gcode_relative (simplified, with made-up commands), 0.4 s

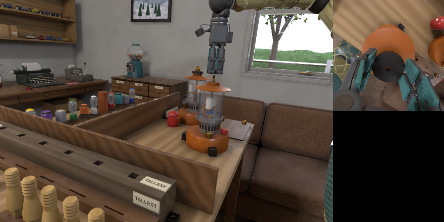R 598 -34 302, -1 -1 -100, 60 -80 0, 54. Camera 170 702 358, 64 -72 -27, -73 -68 5

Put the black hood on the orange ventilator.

G91 G1 X-1.1 Y-0.1 Z-10.9 A0.0 B0.0 C0.0 S44.3
